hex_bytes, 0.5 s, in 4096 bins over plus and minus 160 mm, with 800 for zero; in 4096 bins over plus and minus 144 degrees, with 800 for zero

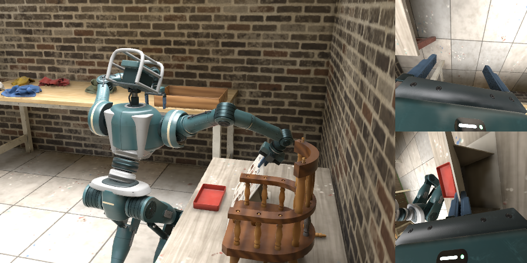R 300 722 1635, -40 82 41, 85 50 -17, 3. L -259 595 2261, 0 100 0, -91 0 41, 110. Base. Camera 965, 0 32 95, 100 0 0

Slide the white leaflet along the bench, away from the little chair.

B878369097FC8027FCFED800800800800800800000800800800
